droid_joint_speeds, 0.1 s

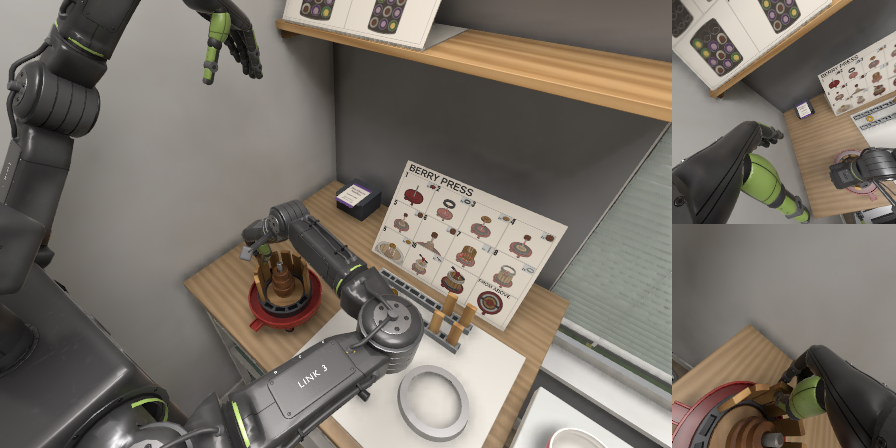R joints 87 24 -87 98 97 -52 -17, 434 63 1021, 2 6 -100, 4 100 6, 0, tips 16 37 124, 17 57 125, 7 45 63, -10 42 56, -22 42 51. L joints 137 3 -86 29 96 -113 33, 500 93 1440, -22 -3 -97, -97 -9 22, 96, tips 15 12 123, 21 -106 124, 4 -106 125, -13 -107 122, -28 -104 102. Torso joints 459. Base. Camera 107 -417 1651, 58 43 -69, 58 -81 -2

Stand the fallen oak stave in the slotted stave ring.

[-0.04, 0.02, -0.02, 0.03, -0.05, 0.03, 0.01, 1.00, 0.000, 0.000, 0.000, 0.000, 0.000, 0.000, 0.000, 0.000, 0.000, 0.000, 0.000, 0.000, 0.000, 0.000, 0.000, 0.00, 0.01, 0.00, 0.02, 0.00, 0.00, 0.01, 0.00, 0.000, 0.000, 0.000, 0.000, 0.000, 0.000, 0.000, 0.000, 0.000, 0.000, 0.000, 0.000, 0.000, 0.000, 0.000, 0.001, 0.000, 0.000, 0.00]
